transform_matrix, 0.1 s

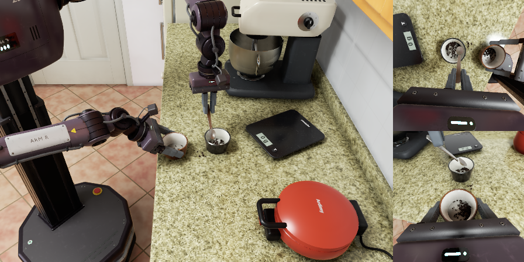R 453 226 35, 43 66 -62, 84 -54 0, 83. L 491 341 124, 9 -7 -99, -59 -81 0, 11. Camera 962 -299 762, -46 57 -68, 77 64 2
right matrix: 0.335 0.840 0.428 0.453 0.517 -0.543 0.662 0.226 0.788 0.000 -0.616 0.035; gripper: 0.083
left matrix: 0.801 -0.593 0.086 0.491 -0.589 -0.805 -0.068 0.341 0.109 0.004 -0.994 0.124; gripper: 0.011

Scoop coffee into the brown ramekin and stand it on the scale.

right matrix: 0.334 0.840 0.428 0.453 0.516 -0.543 0.663 0.226 0.789 0.000 -0.614 0.035; gripper: 0.070
left matrix: 0.849 -0.518 0.106 0.495 -0.518 -0.855 -0.031 0.350 0.107 -0.029 -0.994 0.124; gripper: 0.000
